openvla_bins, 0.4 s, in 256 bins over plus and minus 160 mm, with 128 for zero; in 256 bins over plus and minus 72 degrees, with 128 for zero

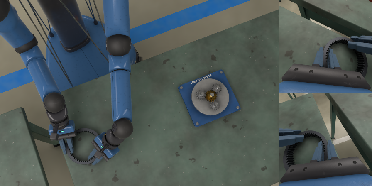R -286 227 1342, 13 86 49, -98 18 -6, 17. L -183 263 1335, -55 61 58, -65 -74 17, 18. Base. Camera 1387, 1 -23 -97

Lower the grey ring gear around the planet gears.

128 127 124 128 128 128 0 128 127 124 128 128 128 0 128 128 128
